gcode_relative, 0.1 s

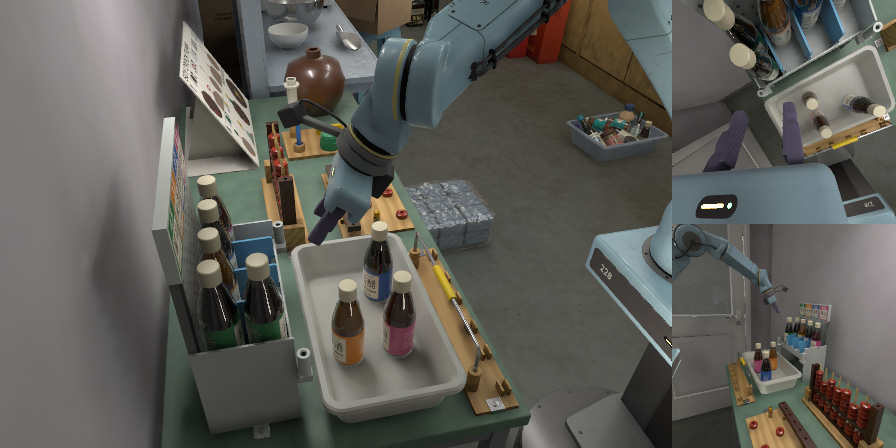R 697 18 338, 49 -15 -86, -30 -95 0, 42. Base. Camera 781 545 726, -15 -78 -61, -98 20 -2

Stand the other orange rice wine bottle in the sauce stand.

G91 G1 X-2.4 Y0.7 Z-6.2 A0.0 B0.1 C-4.0 S42.3
